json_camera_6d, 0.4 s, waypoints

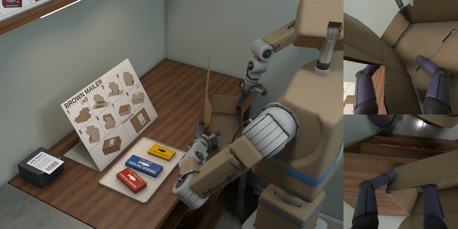R 313 -38 1794, -21 72 66, -46 53 -72, 18, tips 0 -19 142, 0 16 142. L 154 70 1640, 28 -33 90, 62 78 10, 67, tips 0 44 146, 0 -39 146. Base. Camera 1058, 0 -81 -58
{"right": {"position": [0.313, -0.038, 1.794], "rotation": [0.866, 0.449, -0.220, -0.456, 0.528, -0.716], "gripper": 0.018, "thumb": [0.000, -0.019, 0.142], "index": [0.000, 0.016, 0.142]}, "left": {"position": [0.154, 0.070, 1.640], "rotation": [0.737, -0.530, -0.420, 0.617, 0.781, 0.096], "gripper": 0.067, "thumb": [0.000, 0.044, 0.146], "index": [0.000, -0.039, 0.146]}, "base": [0.000, 0.000, 0.000]}

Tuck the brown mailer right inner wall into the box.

{"right": {"position": [0.313, -0.027, 1.804], "rotation": [0.891, 0.422, -0.168, -0.411, 0.588, -0.697], "gripper": 0.019, "thumb": [0.000, -0.022, 0.144], "index": [0.000, 0.014, 0.144]}, "left": {"position": [0.155, 0.076, 1.646], "rotation": [0.767, -0.495, -0.409, 0.579, 0.808, 0.107], "gripper": 0.083, "thumb": [0.000, 0.067, 0.144], "index": [0.000, -0.034, 0.146]}, "base": [0.000, 0.000, 0.000]}
